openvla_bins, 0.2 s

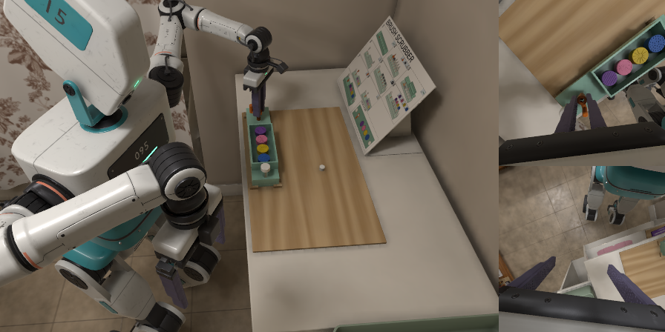R -88 183 710, 2 68 73, 42 -67 61, 128. L 32 -188 1327, 2 68 73, -44 66 -61, 23. Base. Camera 926, -2 -68 -73

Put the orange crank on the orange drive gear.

128 128 128 128 128 128 255 128 130 131 128 128 128 0 128 128 128
